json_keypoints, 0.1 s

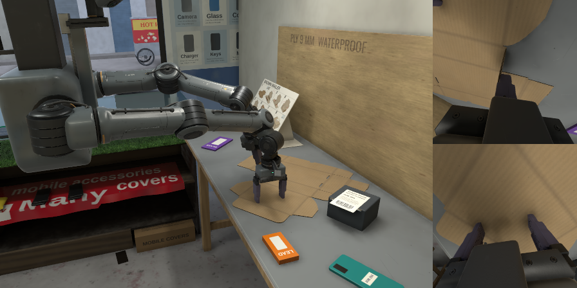R 659 -113 15, 0 0 -100, 100 0 0, 86. L 694 68 70, 25 4 -97, -59 80 -12, 0. Base. Camera 207 -1049 637, 25 89 -37, 96 -28 -3
{"right": {"points": [658.6, -112.6, 134.9, 605.6, -112.4, 14.8, 711.6, -112.6, 14.9]}, "left": {"points": [664.0, 63.3, 185.7, 688.3, 75.7, 68.5, 700.2, 59.8, 70.9]}, "base": [0.0, 0.0, 0.000]}

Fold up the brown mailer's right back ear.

{"right": {"points": [656.9, -112.6, 128.9, 604.1, -112.7, 8.8, 710.1, -112.4, 9.0]}, "left": {"points": [669.6, 55.3, 173.4, 701.0, 57.8, 57.2, 712.6, 42.1, 61.7]}, "base": [-0.2, 0.3, 0.000]}
